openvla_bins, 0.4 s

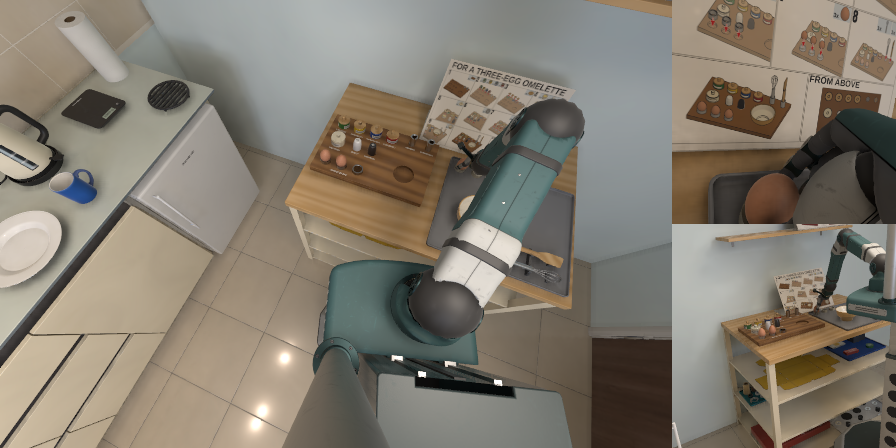R 511 -240 999, -19 7 98, 86 -47 20, 25, tips 15 17 125, 15 72 125, 6 44 74. Base. Camera 1727, 0 -39 -92

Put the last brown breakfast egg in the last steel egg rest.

128 128 128 128 128 128 27 129 132 128 129 125 127 128 128 128 128 128 128
